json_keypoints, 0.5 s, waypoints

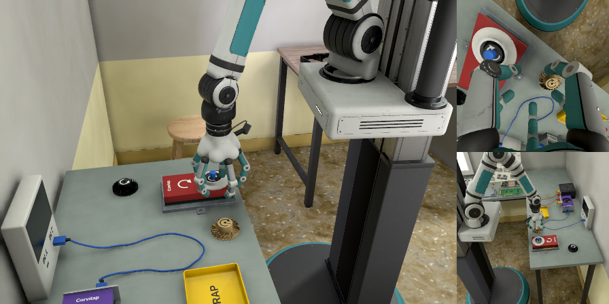R 411 174 100, 0 -1 -100, 20 98 -1, 73, tips 0 -45 146, 43 -14 147, 26 36 147, -26 36 147, -43 -14 147. Base. Camera 448 994 686, -6 -85 -52, -100 7 0
{"arm": {"points": [410.6, 174.8, 220.4, 401.4, 128.3, 100.6, 420.5, 219.7, 100.1], "thumb": [0.0, -44.8, 146.4], "index": [42.5, -13.7, 146.7], "middle": [26.4, 36.1, 146.5], "ring": [-26.3, 36.2, 146.8], "little": [-42.8, -13.9, 146.6]}, "base": [0.0, 0.0, 0.000]}

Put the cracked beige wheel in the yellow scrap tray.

{"arm": {"points": [402.1, 237.5, 184.9, 392.5, 191.6, 64.9, 411.7, 283.4, 64.9], "thumb": [0.0, -45.3, 146.5], "index": [43.2, -13.3, 146.7], "middle": [26.7, 36.8, 146.8], "ring": [-26.8, 37.3, 146.8], "little": [-43.2, -13.9, 146.7]}}
